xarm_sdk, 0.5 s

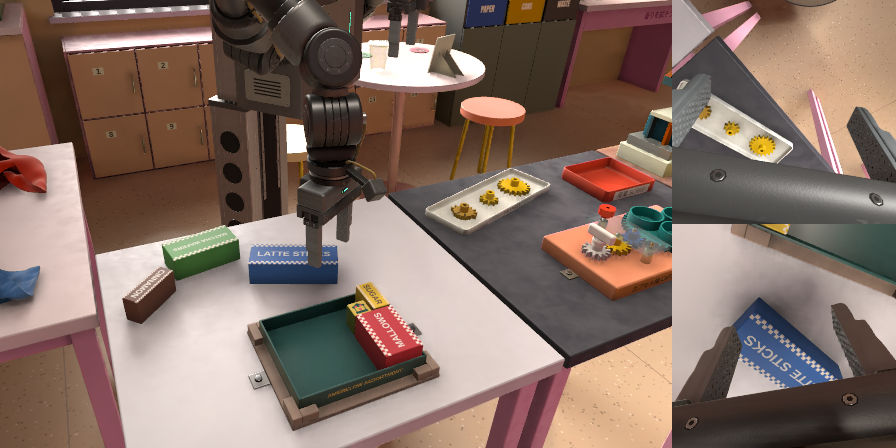R 376 -564 97, 0 0 -100, -13 -99 0, 73. L 313 -54 290, 0 0 -100, 0 100 0, 110. Camera 658 -1207 575, -33 78 -53, 91 40 3
right.set_servo_cartesian([376.0, -563.9, 96.7, 179.9, -0.2, -7.3])
right.set_gripper_position(565)
left.set_servo_cartesian([312.6, -53.6, 290.1, 180.0, -0.1, -180.0])
left.set_gripper_position(850)

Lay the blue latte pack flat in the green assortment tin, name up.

right.set_servo_cartesian([317.3, -547.0, 83.7, 179.7, -0.2, 15.1])
left.set_servo_cartesian([312.3, -53.7, 290.3, 179.9, 0.0, -179.9])
